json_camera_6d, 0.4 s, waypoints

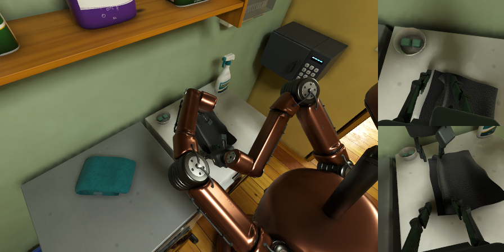R 101 123 930, -31 -3 95, 87 -41 27, 60. L -4 -41 1047, -30 24 92, 86 -36 37, 60. Camera 842, 7 -60 -80
{"right": {"position": [0.101, 0.123, 0.930], "rotation": [-0.379, -0.913, -0.150, 0.872, -0.407, 0.273], "gripper": 0.060}, "left": {"position": [-0.004, -0.041, 1.047], "rotation": [-0.419, -0.903, 0.099, 0.856, -0.356, 0.375], "gripper": 0.060}}

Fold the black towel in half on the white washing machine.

{"right": {"position": [0.115, 0.117, 0.933], "rotation": [-0.318, -0.940, -0.123, 0.869, -0.341, 0.359], "gripper": 0.037}, "left": {"position": [0.006, -0.046, 1.050], "rotation": [-0.418, -0.903, 0.104, 0.855, -0.352, 0.380], "gripper": 0.038}}
